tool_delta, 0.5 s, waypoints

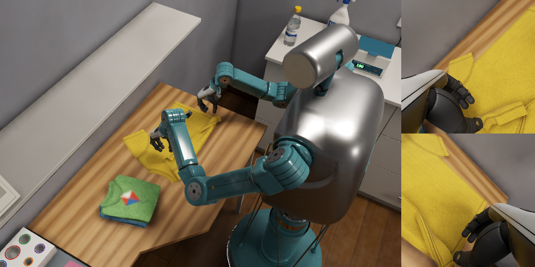R 86 1209 1153, 25 96 -13, -85 28 45, 28, tips 15 25 124, 21 68 125, 4 68 125. L -90 1209 937, 25 96 -13, 85 -28 -45, 28, tips 15 -25 124, 21 -68 125, 4 -69 125. Base. Camera 1272, 3 76 64, 100 -4 0

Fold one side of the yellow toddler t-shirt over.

R500526451468500500501t500500500i500500500m500500500 L500485455532500500501t500500500i500500500m500500500 B500500500
